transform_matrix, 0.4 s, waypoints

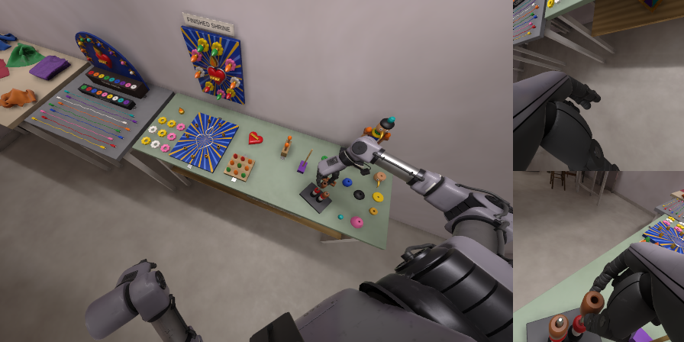R 304 -412 170, -28 11 -95, 45 89 -3, 11, tips 14 27 124, 22 62 125, 5 44 63, -12 43 56, -28 40 52. L 276 328 225, -34 28 -90, -93 1 36, 96, tips 15 12 123, 26 -105 124, 5 -106 125, -16 -106 122, -40 -102 103. Base. Head -28 66. Camera 213 -28 887, 36 -19 -91, -47 -88 0
right matrix: -0.845 0.455 -0.282 0.304 0.443 0.890 0.108 -0.412 0.300 -0.033 -0.953 0.170; gripper: 0.011; thumb: 0.014 0.027 0.124; index: 0.022 0.062 0.125; middle: 0.005 0.044 0.063; ring: -0.012 0.043 0.056; little: -0.028 0.040 0.052
left matrix: -0.112 -0.932 -0.343 0.276 -0.961 0.014 0.276 0.328 -0.252 0.361 -0.898 0.225; gripper: 0.096; thumb: 0.015 0.012 0.123; index: 0.026 -0.105 0.124; middle: 0.005 -0.106 0.125; ring: -0.016 -0.106 0.122; little: -0.040 -0.102 0.103
base: 0.000 0.000 0.000
head: -0.487 1.150

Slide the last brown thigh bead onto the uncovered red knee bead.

right matrix: -0.845 0.455 -0.282 0.304 0.443 0.890 0.108 -0.411 0.300 -0.034 -0.953 0.157; gripper: 0.000; thumb: 0.017 0.040 0.120; index: 0.021 0.049 0.121; middle: 0.005 0.045 0.063; little: -0.027 0.040 0.052
left matrix: -0.112 -0.932 -0.343 0.276 -0.961 0.014 0.276 0.329 -0.252 0.361 -0.898 0.225
